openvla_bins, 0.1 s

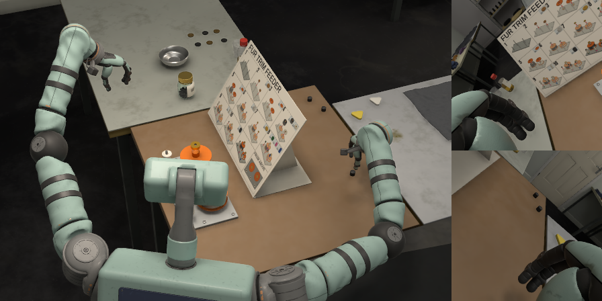R 374 28 1979, -1 73 68, -4 -68 73, 37, tips 13 14 104, 17 64 105, 3 64 105. L -303 -186 1900, -1 73 68, -79 42 -46, 41, tips 13 -13 105, 18 -66 105, 4 -66 105. Base. Camera 1428, 0 -73 -68

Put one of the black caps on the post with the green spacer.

128 132 132 128 128 128 117 128 128 128 128 128 128 128 128 128 128 128 128 128 128 128 129 128 128 128 128 128 128 128 128 128 128 128 128
